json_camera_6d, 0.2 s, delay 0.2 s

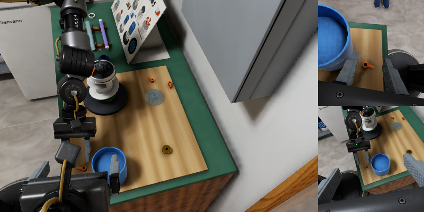R -139 105 464, -11 -25 96, 99 -8 10, 110. L -240 154 787, 1 96 28, -99 4 -11, 42. Camera 837, 6 -58 -81
{"right": {"position": [-0.139, 0.105, 0.464], "rotation": [-0.050, -0.966, -0.254, 0.992, -0.078, 0.098], "gripper": 0.110}, "left": {"position": [-0.240, 0.154, 0.787], "rotation": [0.116, 0.278, -0.954, -0.993, 0.038, -0.109], "gripper": 0.042}}

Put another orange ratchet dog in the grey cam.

{"right": {"position": [-0.139, 0.105, 0.464], "rotation": [-0.050, -0.966, -0.254, 0.992, -0.078, 0.098], "gripper": 0.110}, "left": {"position": [-0.243, 0.177, 0.814], "rotation": [0.086, 0.165, -0.983, -0.996, 0.012, -0.085], "gripper": 0.042}}
